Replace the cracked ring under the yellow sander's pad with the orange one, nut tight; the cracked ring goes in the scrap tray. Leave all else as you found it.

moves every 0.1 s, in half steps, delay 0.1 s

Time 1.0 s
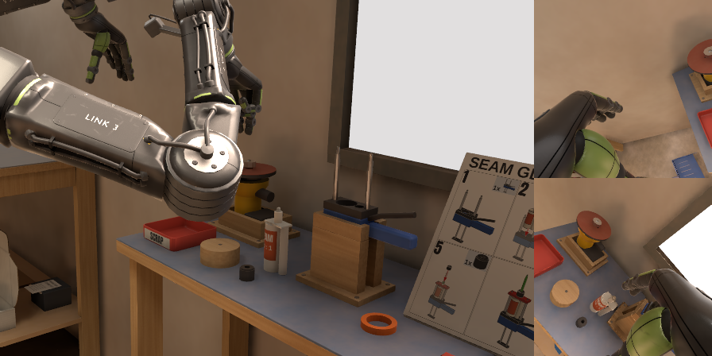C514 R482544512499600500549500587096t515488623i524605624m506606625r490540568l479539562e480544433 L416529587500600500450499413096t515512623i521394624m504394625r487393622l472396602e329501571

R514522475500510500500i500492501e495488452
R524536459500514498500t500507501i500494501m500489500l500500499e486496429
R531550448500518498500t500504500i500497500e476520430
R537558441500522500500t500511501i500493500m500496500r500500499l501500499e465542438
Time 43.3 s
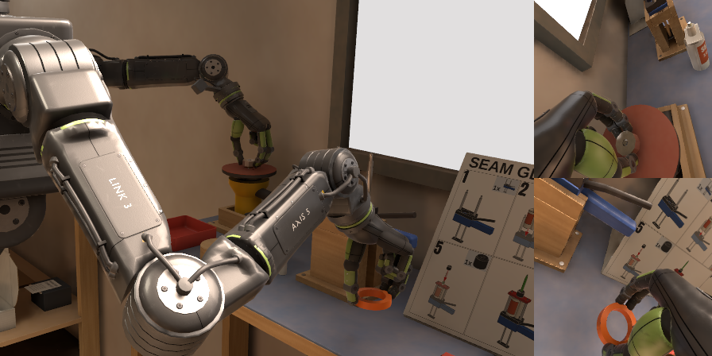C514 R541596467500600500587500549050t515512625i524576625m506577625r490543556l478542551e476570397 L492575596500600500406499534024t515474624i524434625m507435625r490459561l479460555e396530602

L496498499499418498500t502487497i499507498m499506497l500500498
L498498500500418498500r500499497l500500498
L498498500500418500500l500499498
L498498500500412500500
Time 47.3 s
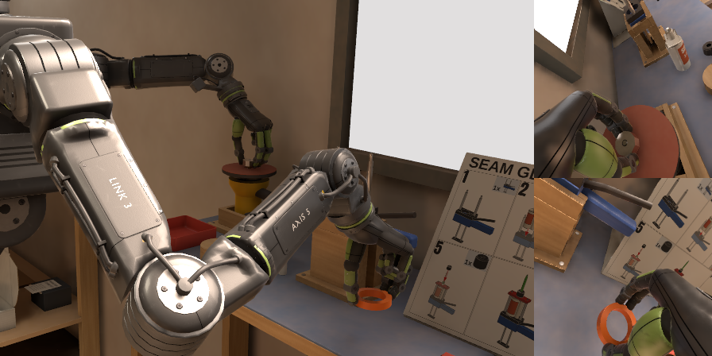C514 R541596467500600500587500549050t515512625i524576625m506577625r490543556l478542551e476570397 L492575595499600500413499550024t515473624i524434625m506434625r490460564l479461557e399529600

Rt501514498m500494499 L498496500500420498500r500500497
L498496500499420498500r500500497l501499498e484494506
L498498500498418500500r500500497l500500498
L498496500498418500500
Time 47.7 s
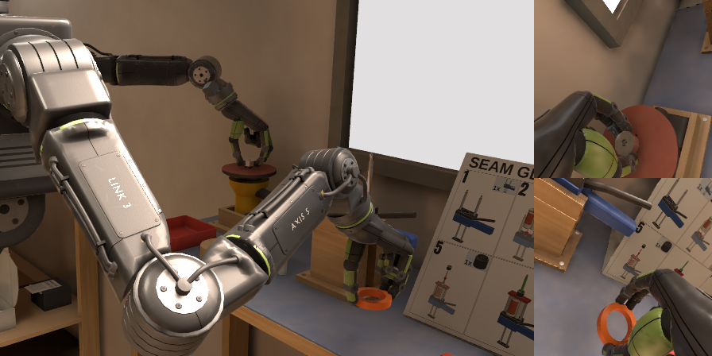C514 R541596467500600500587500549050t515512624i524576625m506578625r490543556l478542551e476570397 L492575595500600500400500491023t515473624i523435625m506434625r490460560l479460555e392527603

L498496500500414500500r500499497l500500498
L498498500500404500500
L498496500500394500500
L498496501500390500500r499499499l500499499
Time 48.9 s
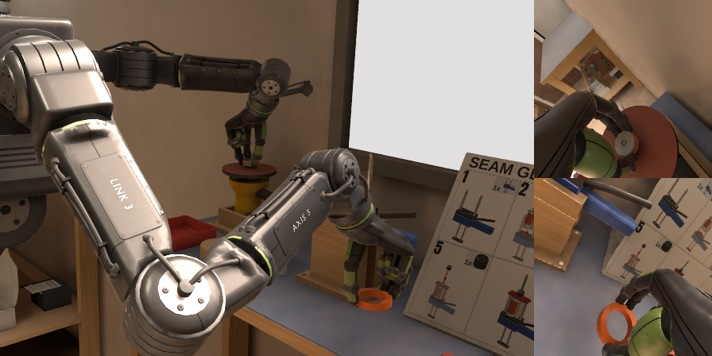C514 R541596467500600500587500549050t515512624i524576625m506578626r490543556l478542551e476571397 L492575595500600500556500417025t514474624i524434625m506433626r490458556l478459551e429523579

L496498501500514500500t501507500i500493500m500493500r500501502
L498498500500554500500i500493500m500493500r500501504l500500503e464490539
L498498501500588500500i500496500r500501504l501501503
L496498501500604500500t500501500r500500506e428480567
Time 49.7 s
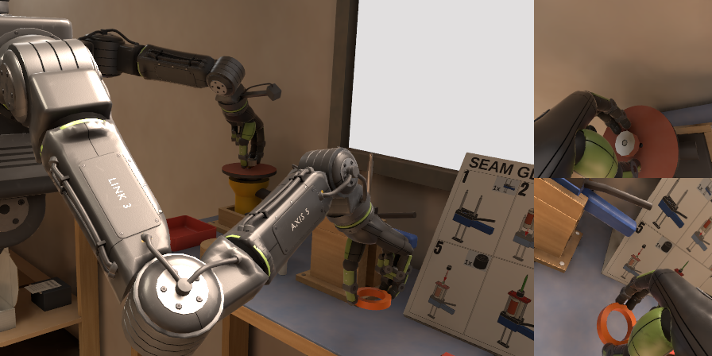C514 R541596467500600500587500549050t515512624i524576625m506578626r490543556l478542551e476571397 L492574595499600501453500412040t515481624i524426625m506425626r490460564l479461557e409518596

L498500501498606500500
L498498501498596500500
L499496504499584498500l500500501
L500496502499580498500
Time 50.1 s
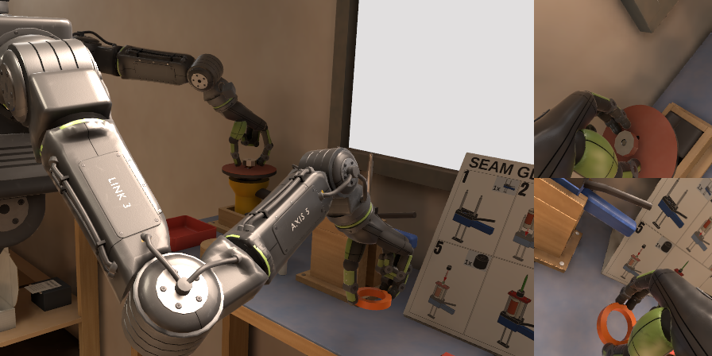C514 R541596467500600500587500549050t515512624i524576625m506578626r490543556l478542551e476570397 L491575595499600501405499468040t515481624i524426625m506425626r490460566l479461559e394520603

L500498502499576498500
L498498501500574498500
L498498501500576500500t500489500i500510500m500511499
L500496502500580500500t500496499i500501500m500503499e546534480
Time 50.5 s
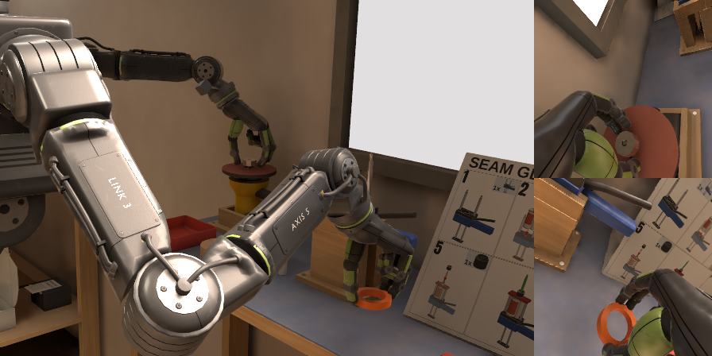C514 R541596467500600500587500549050t515512624i524576625m506578626r490543556l478542551e476570397 L491574596500600500403500525039t515480624i524427625m506426626r490460566l478461559e393523603

L498498500500580500500t500496500i500503500m500504500e560540471
L497500497500554500500i500502500m500502500
L497500497500520500500t500495499m500504499r500500499
Lt501489498i499506499m500506498r500500497l501499498
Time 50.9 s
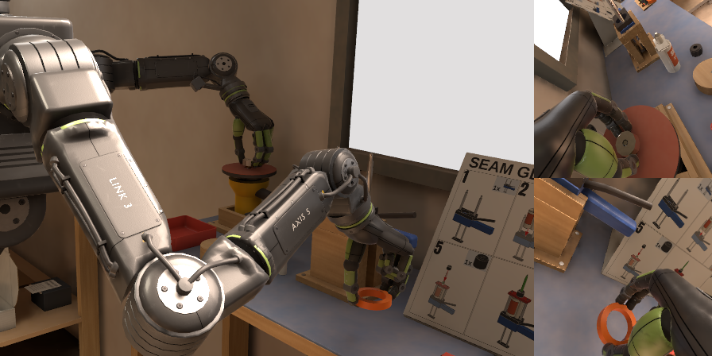C514 R541596467500600500587500549050t515512624i524576625m506578626r490543556l478542551e476570397 L492574596500600500425500566028t515475624i524432625m506432625r490460566l478461559e402530599

Lt501485497i499506499m500506498
L498498500500496500500t501487497i499506498r500500497l501499497
L498498500500468500500t502487497i499508498m500506498r500500497l501500497
L498498500500432500500
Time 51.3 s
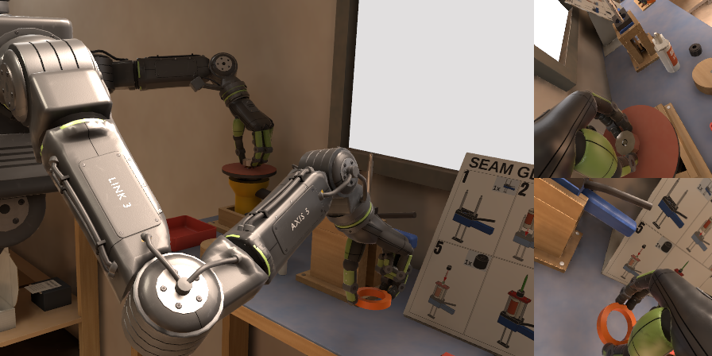C514 R541596467500600500587500549050t515512624i524576625m506578626r490543556l478542551e476570397 L492574596500600500422500563024t514473624i524434625m506434625r490460563l479460557e402530599

L498498500500418498500r500500497l500500498
L498496500500420498500r500500497l500500498
L498498500500422500500
L498498500498420500500r500499497l500499498
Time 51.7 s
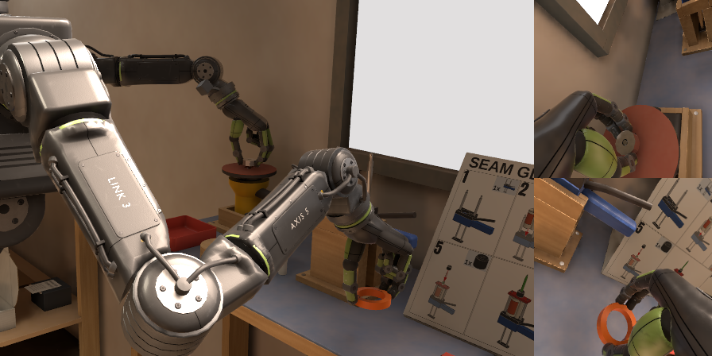C514 R541595467500600500587499549050t515512624i524576625m506578626r490543556l478542551e476570397 L492575596500600501400499509023t514473624i524434625m506435624r490460559l479460554e393528603

L498498500499416498500
L498498500500414500500
L499498498500406500500m500505499r499499499l500499499
L500498498500396500500
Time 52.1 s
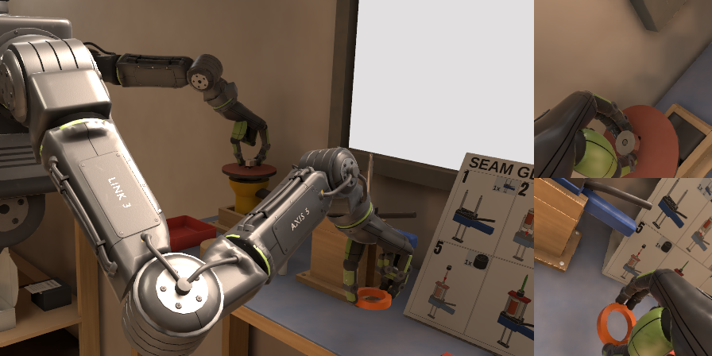C514 R541596467500600500587500549050t515512624i524576625m506578626r490543556l478542551e476570397 L491574596500600500414500448023t514473624i524434625m506435624r490459557l479459552e394526603

L500498500500390500500
L498498500500390500500t504486496r500499499l500499499e590500452
L498498500500390500500
L498498500500390502500
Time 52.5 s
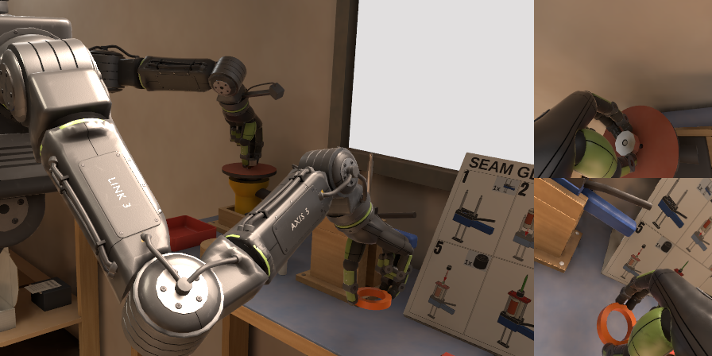C514 R541595467500600500587499549050t515512624i524576625m506578626r490543556l478542551e476570397 L492574596501600500479500402023t513473624i524434625m506435625r490458556l478458551e410527595

L498498500500390502500e585486428
L498498500500398502500t504489498i499505499m500504499e579462426
L498496500500434500500t501497500i500502500m500501500e551468449
L498496500498474500500t500501500i500499500m500499500
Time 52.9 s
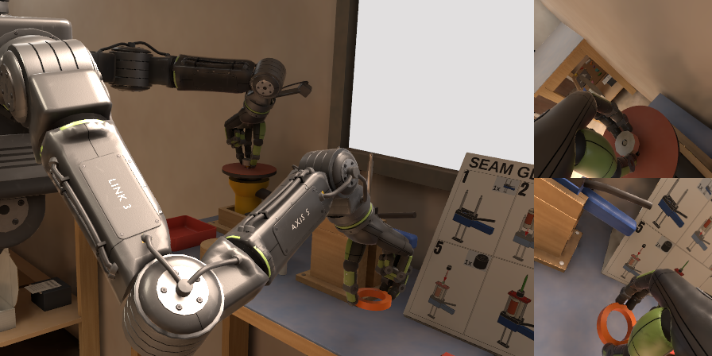C514 R541596467500600500587500549050t515512624i524576625m506578626r490543556l478542551e476571397 L492574595500600501552501414024t513473624i524434625m506435625r490458556l478458551e427524581

Lt500504500i500497500m500497500e506490493
L496498501498508501500t501505500i500495500m500496500
L496498499500544502500t502507500i500493500m500492500r500500503l500502503e472484530
L496498499500582500500t502505500i500495500m500494500r500501504l501503505
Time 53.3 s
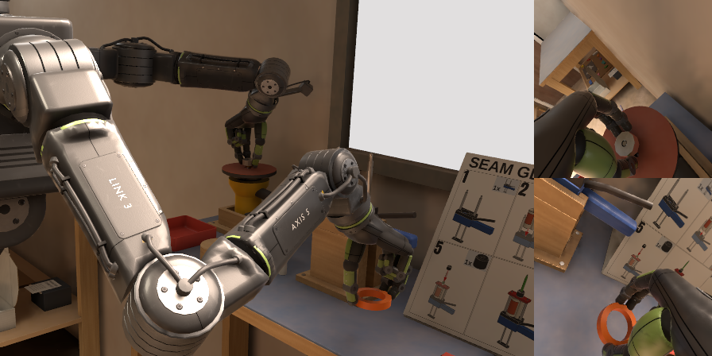C514 R541596467500600500587500549050t515512624i524576625m506578626r490543556l478542551e476571397 L492574596500600500550500414032t513477624i524430625m506431625r490458556l478458551e429521579

L496498501500602500500t501502500r500502507l500501503
L494500501500608502500r500500504l501501505
L496498499498608500500r500500504
L499498498498608500500r500500502l501501504
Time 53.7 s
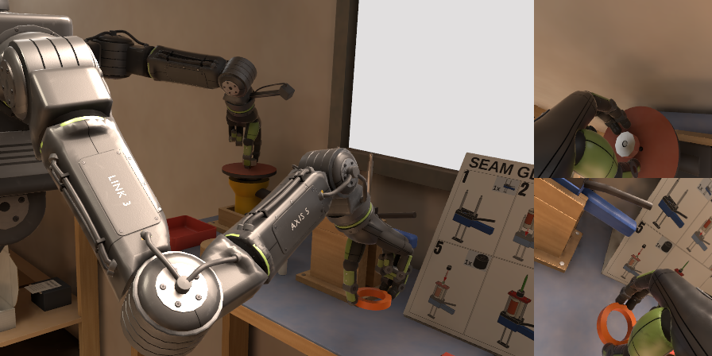C514 R541596467500600500587500549050t515512624i524576625m506578626r490543556l478542551e476570397 L492574596499600500476500403039t514480624i524426625m506426625r490459562l478460556e415518593

L498498500500608500500r500500502l500500502
L498496500500608500500r500500502e428498534
L498496501498598500500r500501501l500500501
L498496501499584498500r500501501
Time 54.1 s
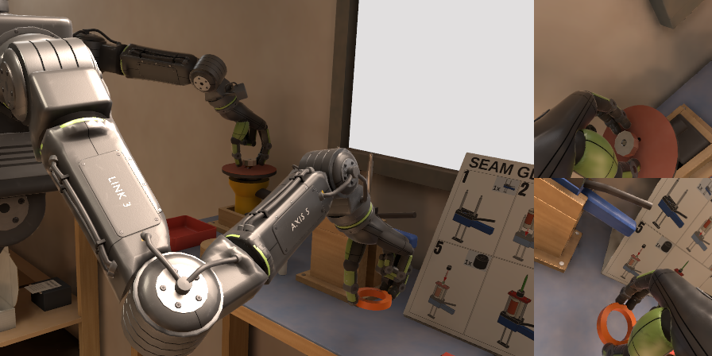C514 R541596467500600500587500549050t515512624i524576625m506578626r490543556l478542551e476570397 L492575595499600501413499451039t514480624i524426625m506426625r490459565l478461559e397518602

L498498501499578498500
L500498502498574500500
L500498502498574500500
L500498500500576500500t501492500i500508500m500508500
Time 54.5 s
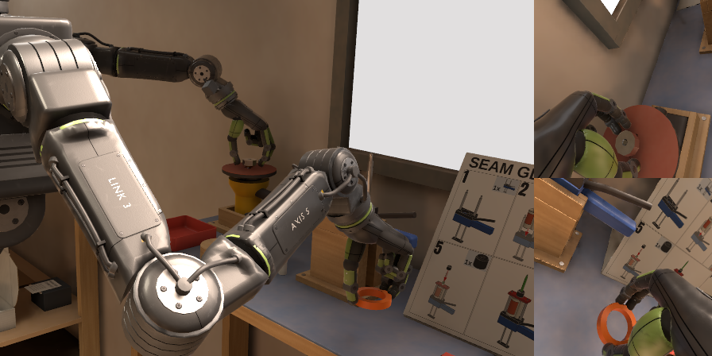C514 R541595467500600500587499549050t515512624i524576625m506578626r490543556l478542551e476571397 L492574595499600500400499507039t515480624i524426625m506426625r490460566l479461560e392521604

L498498500500578500500t501497500i500502500m500502500e537534484
L498498500500582500500t500499500i500502500m500501500e556546472
L496498499500564498500t500496500i500505500m500505500
Lt500496500i500505500m500505500
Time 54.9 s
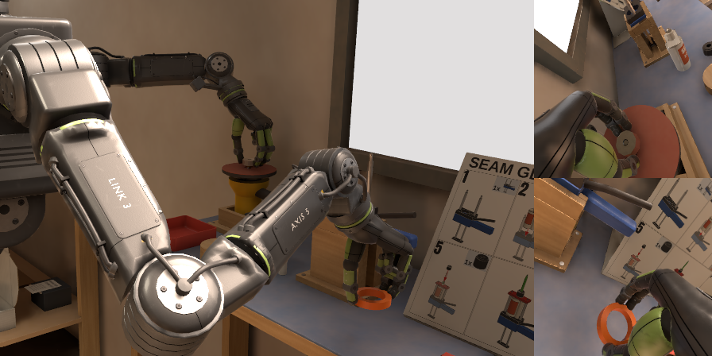C514 R541595467500600500587499549050t515512624i524576625m506578626r490543556l478542551e476571397 L492574595500600500421500561033t515477624i524429625m506429625r490460566l479461560e400528600

L496498499500506500500i500506500m500505500
Li500501499m500501499
Lt501492498i499503499m500503499r500500499l500500499
L498500501502476500500t501487496i499505498m500505497r500500497l501500497
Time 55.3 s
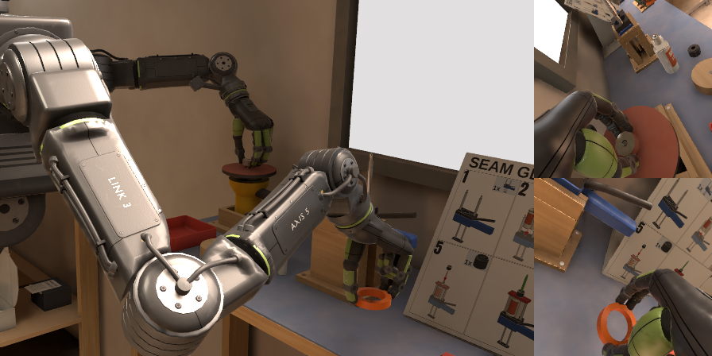C514 R541596467500600500587500549050t515512624i524576625m506578626r490543556l478542551e476570397 L492574595500600500425501566026t515475625i524434625m506433625r490460566l479461560e402529599

L500498502502442500500t501486496i499506498
L498498501500422500500t501486497i499507499m500506498r500500497
L498496501499418498500i499507499r500500497l501500497
L498496500499420498500
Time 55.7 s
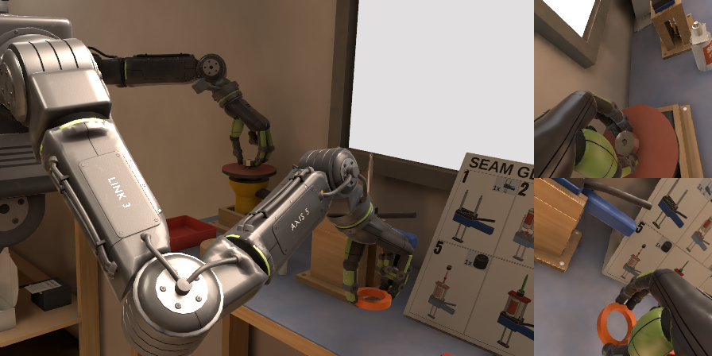C514 R541595467500600500587499549050t515512624i524576625m506578626r490543556l478542551e476570397 L491574595499600500404499528024t515473624i524435625m506434625r490460562l479461557e395529602

L498498500500420500500i499507498m500507498r500500497
L500498500500418500500r500499497l500500498
L498498500500416500500
L498498500500408500500
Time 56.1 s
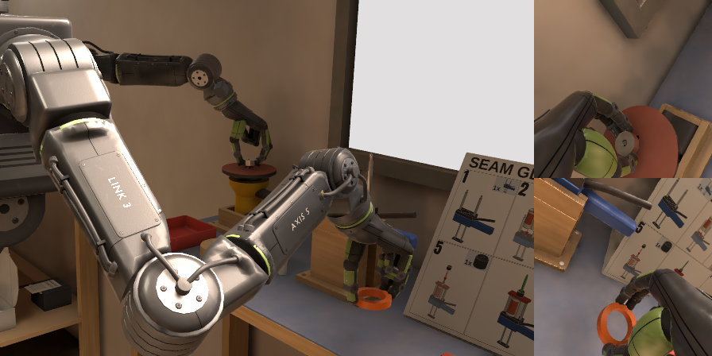C514 R541596467500600500587500549050t515512624i524576625m506578626r490543556l478542551e476570397 L492574595499600500405500468023t514473624i524435625m506434625r490460559l479461554e393526603

L498498501500398500500t503486496r500499498l500499498
L498498501500392498500
L498498501500390498500e587502455
L498498500500390500500r499499499l500499499
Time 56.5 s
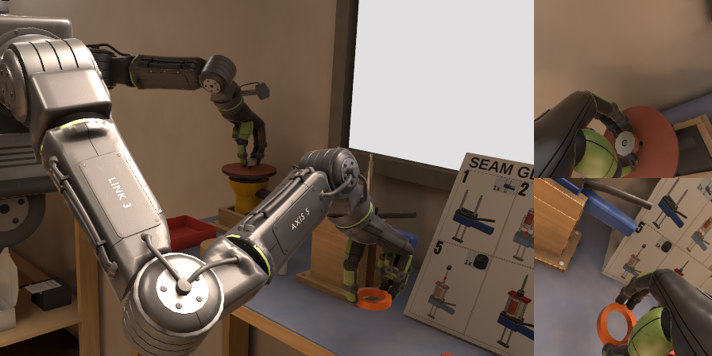C514 R541596467500600500587500549050t515512624i524576625m506578626r490543556l478542551e476570397 L492574595500600500454500411023t515473624i524435625m506434625r490458557l479460552e404526599

L498498500500390502500
L498498500498390501500e585492430
L496500499498392501500t503487497i499505499m500505498r500499499l500499500e579466426
L496498499500424500500t501494499i499502499m500502499e557466444
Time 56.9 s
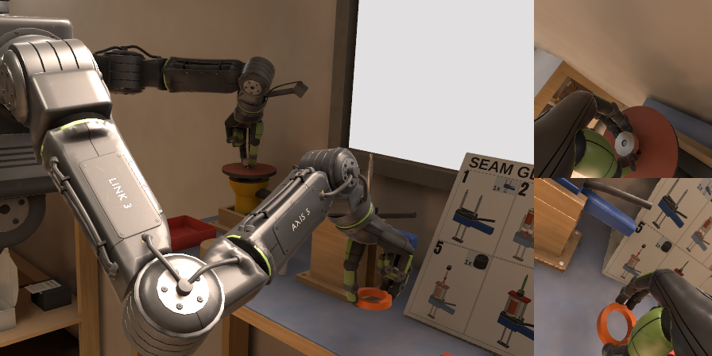C514 R541596467500600500587500549050t515512624i524576625m506578626r490543556l478542551e476570397 L492574596500600500534500406023t515473624i524435625m506434625r490458556l478459551e422526586

L496496499500466500500t500501500i500499500m500499500r500501500l500501500
L496496501500492500500t500503500i500498500m500498500r500501501l500501500e506488491
L496498501500502500500t500505500i500496500m500496500e500488498
L498498500500532500500t500507500i500492500m500493500r500500503l501501502e478486522
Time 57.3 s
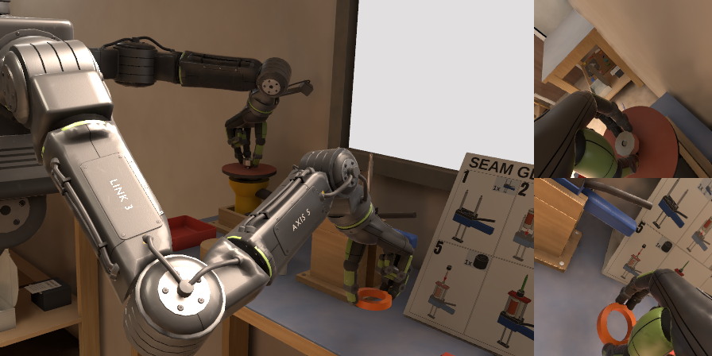C514 R541596467500600500587500549050t515512624i524576625m506578626r490543556l478542551e476571397 L492574596500600500556500417028t515476624i524433625m506432625r490458556l478459551e430521579

L498498500500574500500r500501503l501501505
L496500501500598500500t500503500r500501507l501501504
L496496501500606500500m500499500
L496498501500608500500l500500502
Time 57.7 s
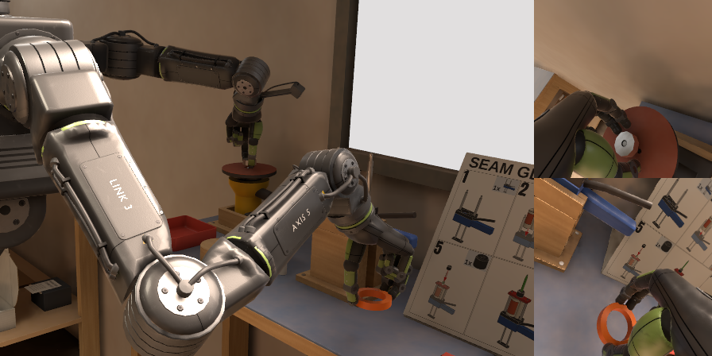C514 R541596467500600500587500549050t515512624i524576625m506578626r490543556l478542551e476571397 L492574596500600500503500400040t515481624i524426625m506426625r490459562l478461555e420518588

L498498500500610500500r500500502
L498498500500608500500r500500502l500500502
L498498500498608500500e426502536
L498498501498600500500l501500502
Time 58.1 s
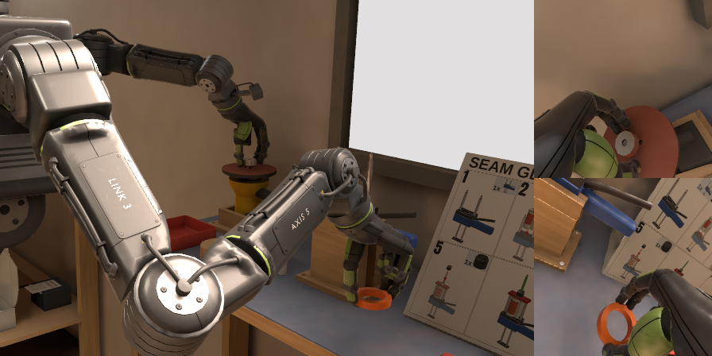C514 R541596467500600500587500549050t515512624i524576625m506578626r490543556l478542551e476571397 L492574595499600501428500430040t515481624i524426625m506426625r490460565l478461557e402518600

L497496503499586498500r500500501
L500498502499578498500
L500496502500576498500l500500501
L500498502500576500500
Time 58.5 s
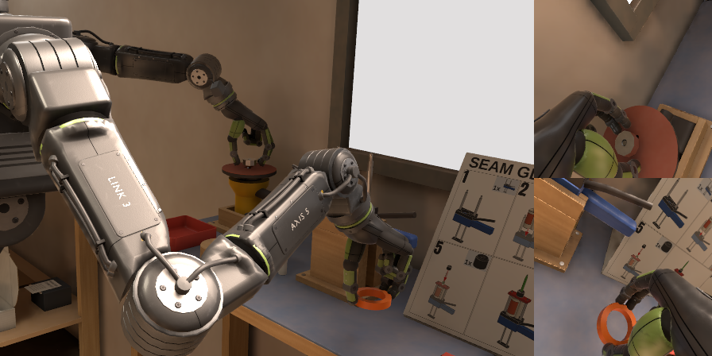C514 R541596467500600500587500549050t515512624i524576625m506578626r490543556l478542551e476570397 L492574595500600500401500489040t515481624i524426625m506426625r490459566l479461559e392519604

L498498501500576500500t500495500i500505500m500505500
L498498500500578500500t500497500i500503500m500503500
L498498500500582500500t501494499m500503499r500500499l500500499e549542477
L499498498498572500500t500496500i500505500m500505500r500501500l501500500
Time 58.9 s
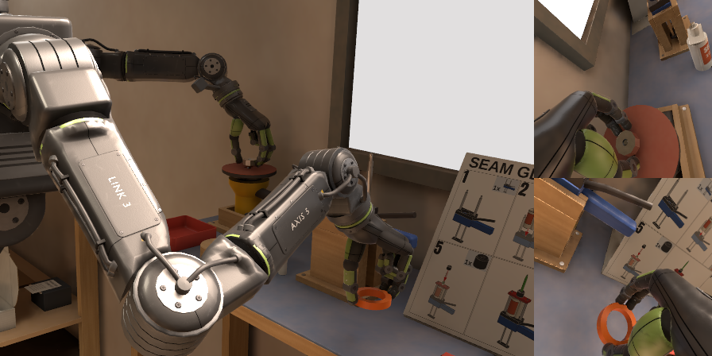C514 R541596467500600500587500549050t515512624i524576625m506578626r490543556l478542551e476570397 L492574596500600501411499545034t515478624i524429625m506429625r490459566l479461559e395524602

L497500497498540500500
Lt500498501i500505500l500500501
Lt500501500i499501500m500500499
Lt500495499i499502499m500502499r500499499l500500499
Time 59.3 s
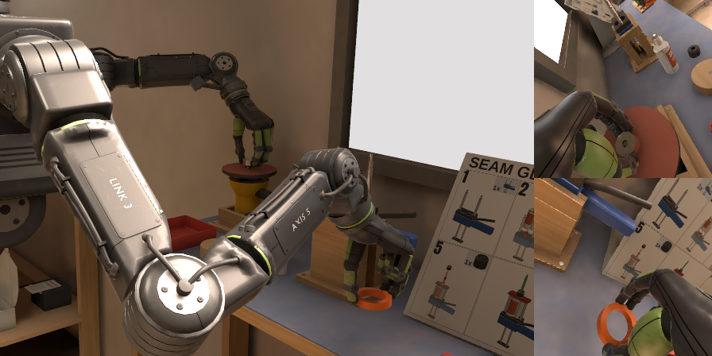C514 R541596467500600500587500549050t515512624i524576625m506578626r490543556l478542551e476571397 L492574595500600499425501567027t515475625i524433626m506433625r490460566l479461559e402528599

L498498501502486500500t501489497i499505498m500505498r500500497l501500497
L498498501502452500500t501486496i499507498m500507498
L498498501500424498500r500500497l501500497
L496496499499418498500i499507499r500500497l501500498
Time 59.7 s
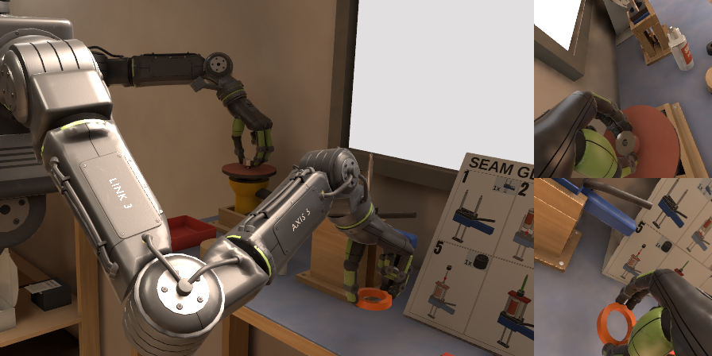C514 R541596467500600500587500549050t515512624i524576625m506578626r490543556l478542551e476571397 L492574596499600501412499547024t514473624i524434625m506435624r490460564l479461557e399528601

L496496499499420498500t502488497r500500497l500500498
L498498500500420500500i499508498r500500497l500500498e489498504
L498498500500418500500m499506498r500500497l500500498
L498498500498418500500
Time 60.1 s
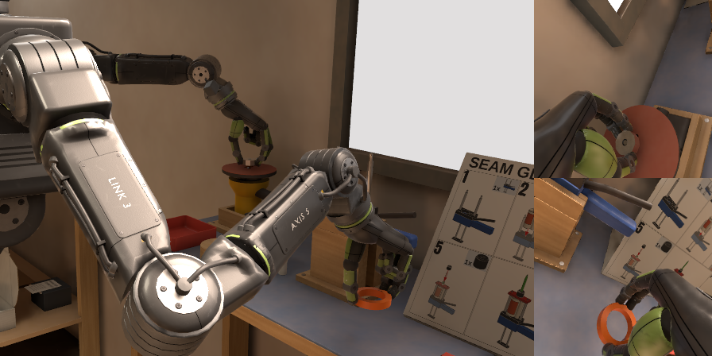C514 R541595467500600500587500549050t515512624i524576625m506578626r490543556l478542551e476570397 L491574596500600500401500488023t514473624i524434625m506434625r490460560l479461554e392526604

L498498500500412500500t503488497r500499498l500499498
L499498498500400500500e558492479
L498498500500394500500
L500496500500390500500t504488497r499499499l500499499
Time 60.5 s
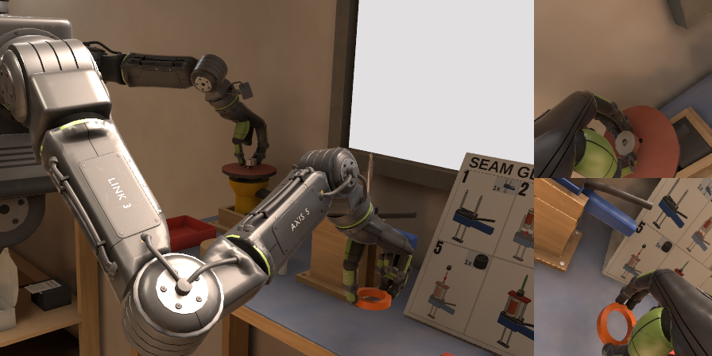C514 R541596467500600500587500549050t515512624i524576625m506578626r490543556l478542551e476571397 L491574596500600500432500427023t514473624i524434625m505435624r491460558l479460552e398525601

L500496500500388502500
L498496500500390502500e589502439
L498498500500390502500t504487497m501504499r500499499l500499499e589494431
L498498500500390502500e586474424
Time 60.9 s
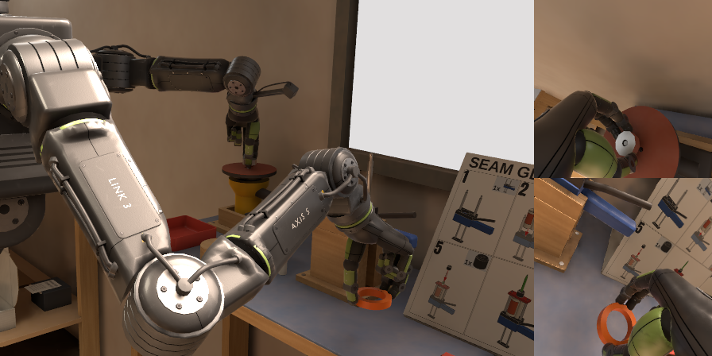C514 R541595467500600500587499549050t515512624i524576625m506578626r490543556l478542551e476570397 L492574596500600500508500400023t514473624i524435625m505436624r490459557l478459552e416526591

L497496497500410500500t502493498i499504499m500502499e565468435
L498496500500452500500t500499500i500501500m499501500r500501501l500501501
Lt500502500i500498500m499499500e512486484
Lt501504500i500496500m500497500
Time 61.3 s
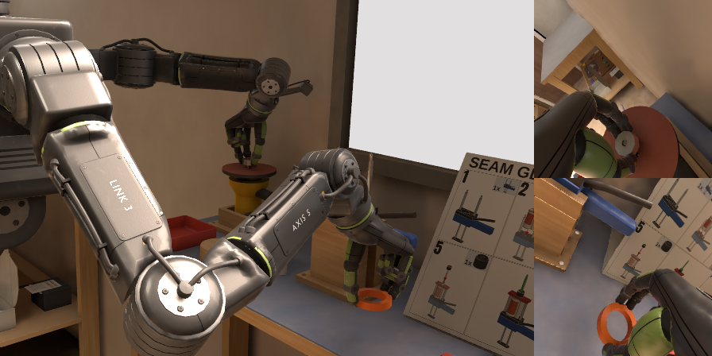C514 R541596467500600500587500549050t515512624i524576625m506578626r490543556l478542551e476571397 L492574596500600501556501417025t513474624i524434625m505434625r490459557l478459551e429522579

L496498499498520500500t502506500i500492500m500493500r500500502l501500501e490486514
L498500500500562502500t502506500m501492500r500500502l500500503
L496498501500594502500t501503500i500496500r500499504l501501503
L494496501500606500500r500500504l500501502
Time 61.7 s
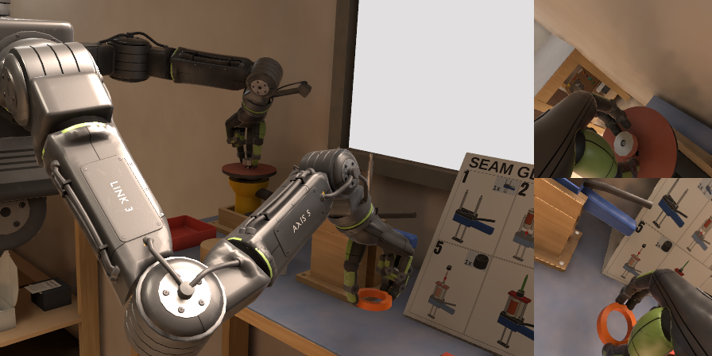C514 R541596467500600500587500549050t515512624i524576625m506578626r490543556l478542551e476571397 L492574596499600501528501404038t515480624i524427625m506427625r490459559l478459554e426519583

L494498499498608500500l501502503
L498498500498608500500t500500501r500500502l501502503
L498498500500608500500r500500502e421498545
L498498500500608500500r500500502l500500502
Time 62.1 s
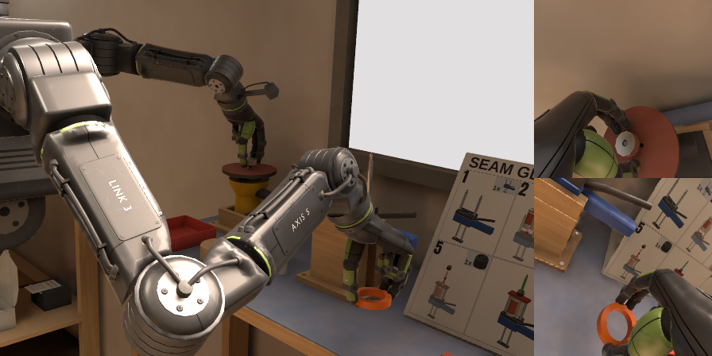C514 R541595467500600500587499549050t515512624i524576625m506578626r490543556l478542551e476571397 L492574596499600500449500414040t515481624i524426625m506426625r490459563l479462557e408518597

L498498500498604500500r500500502
L498498501499590498500r500500502
L498496501499580498500l500499501
L498498501498576500500e486506505
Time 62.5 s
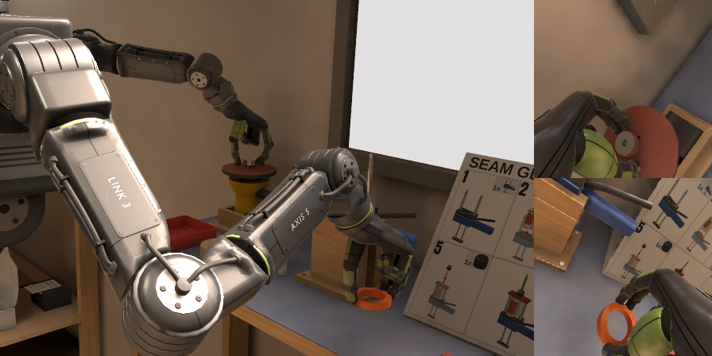C514 R541596467500600500587500549050t515512624i524576625m506578626r490543556l478542551e476570397 L491574595499600501404500470040t515481625i524426625m506426625r490459565l479461559e394519603

L500498502500576500500
L500498502500574498500t500498500i500501500m500501500
L498498501500576500500t500494500i500510500m500511500
L498498501500582500500e544544480
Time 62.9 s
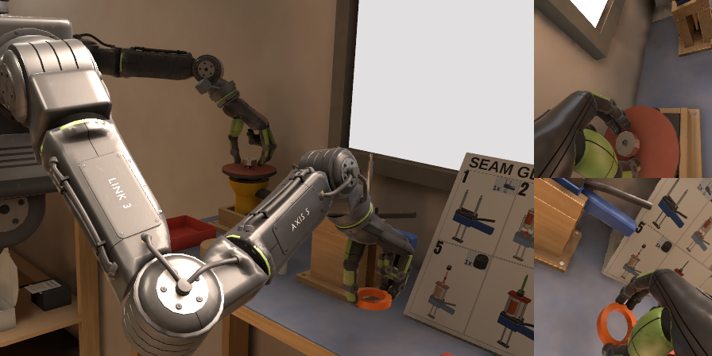C514 R541596467500600500587500549050t515512624i524576625m506578626r490543556l478542551e476571397 L492574596500600501404500527038t515480625i524427625m506426625r490459566l478461559e393521603

L499498498500578500500t500494500i500505500m500505500e558550471
L497502497500548500500t500495500i500499500
L496500499500518500500t500497499i499502499m500502499
Lt500492498i499505499m500505499r500500498l500500499
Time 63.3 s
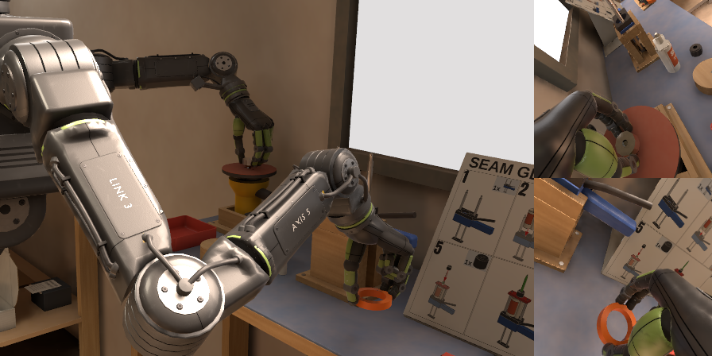C514 R541596467500600500587500549050t515512624i524576625m506578626r490543556l478542551e476571397 L492574595500600500425500566027t515475625i524433626m506433625r490459566l478461559e402529599

Lt501487496i499508498m500507498r500500497l501500497
L498498500500492500500t501486496i499508498m500507497
L498498501500462500500t501485496m500507497r500500497
L498498501500428500500r500500497l501500498
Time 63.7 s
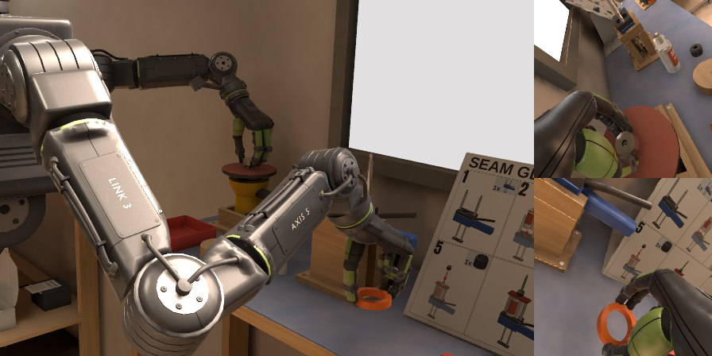C514 R541596467500600500587500549050t515512624i524576625m506578626r490543556l478542551e476571397 L492574595500600500421500562024t515474624i524435625m506435625r490459563l479461557e402530599

L498496501500416498500l500500498
L498496501500420498500m499507498r500500497l500500498
L498498500500420500500l500500498e485512503
L498498500498416500500e499530496
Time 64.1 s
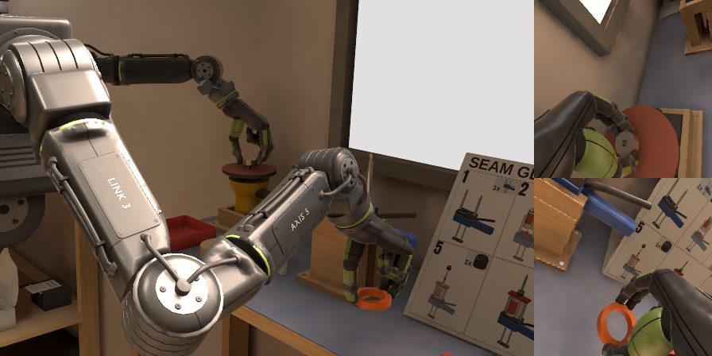C514 R541595467500600500587500549050t515512624i524576625m506578626r490543556l478542551e476571397 L492574595499600501400499507024t515473624i524435625m506434625r490460560l479461554e393527603

L498498501498412500500r500499497l500499498
L498498500500410500500
L498498500502406500500
L498498500500404500500r499499499l500499499
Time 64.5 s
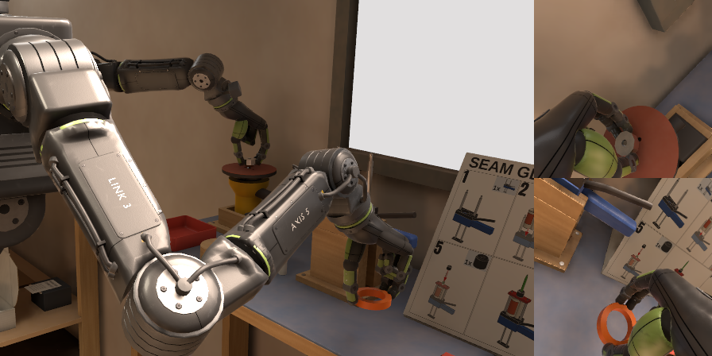C514 R541596467500600500587500549050t515512624i524576625m506578626r490543556l478542551e476571397 L492574595500600500418500443023t515473624i524435625m506435625r490459557l479460552e395531602

L498496500500420500500
L498492500500456500500
L498490500r500499499l500499499
L496492501
